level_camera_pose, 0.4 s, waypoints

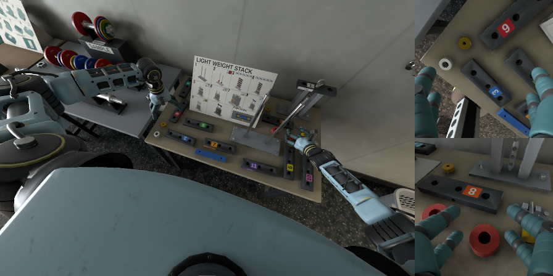R 476 667 358, 0 50 87, 100 0 0, 55, tips 19 -36 131, 19 36 131, -19 36 131, -19 -36 131. L -203 552 427, 0 100 0, 91 0 42, 112, tips 19 66 131, 19 -66 131, -19 -66 131, -19 66 131. Base. Camera 713, 0 90 44, 100 0 0
R619667339500550587600500500055t500500500i500500500m500500500r500500500 L449638357500600500591500542112t500500500i500500500m500500500r500500500 B500500500

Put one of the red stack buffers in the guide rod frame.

R619671339500550586600500500056t500499500r500499500
